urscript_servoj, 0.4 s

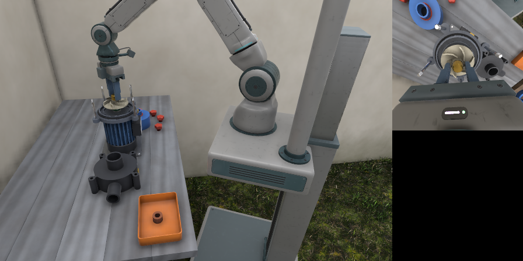R joints 7 32 15 97 -10 52 131, 585 39 1000, 0 0 -100, -88 48 0, 36. Torso joints 561. Base. Camera 32 814 1401, 24 -82 -52, -96 -29 2
servoj([0.1135, 0.5652, 0.2566, 1.7002, -0.1745, 0.9027, 2.2880])
rq_move(172)
set_torso([0.561])
set_base([0.000, 0.000, 0.0000])

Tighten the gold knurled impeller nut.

servoj([0.2825, 0.6025, 0.4915, 1.7008, -0.3351, 0.9259, 1.4402])
set_base([0.000, 0.000, 0.0001])
